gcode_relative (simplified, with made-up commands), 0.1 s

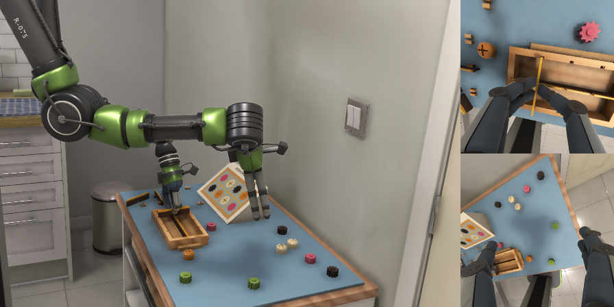R 628 -205 249, 25 23 -94, 0 -97 -24, 126, tips 0 -75 146, 12 74 147, -12 74 147. L 437 108 62, 6 16 -99, 35 -93 -12, 0, tips 0 6 144, 12 -7 146, -12 -8 146. Base. Camera 441 -1228 683, 11 94 -31, 99 -10 5

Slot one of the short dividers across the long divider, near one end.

T2 G91 G1 X0.1 Y-0.1 Z-1.3 A-0.2 B0.5 C0.0 S0.0
